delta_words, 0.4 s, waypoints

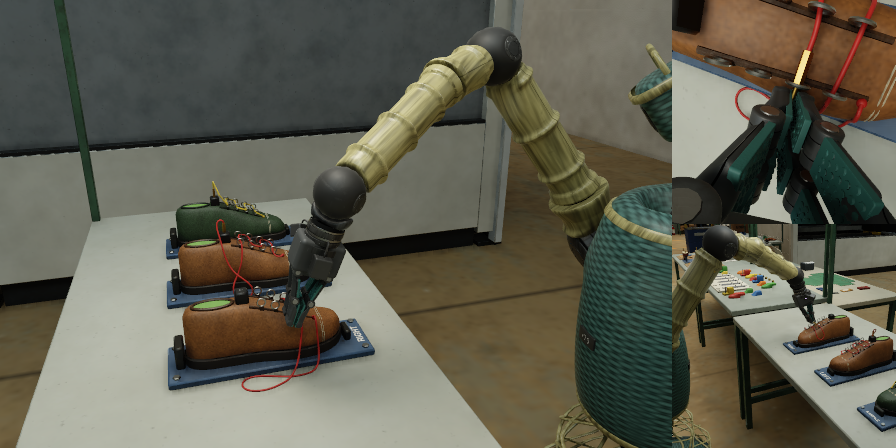R -80 490 882, -36 93 -1, 90 35 26, 2. Camera 1426, 0 35 94, 100 1 0

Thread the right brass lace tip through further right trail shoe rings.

R near 2 tipaway 0 close 2
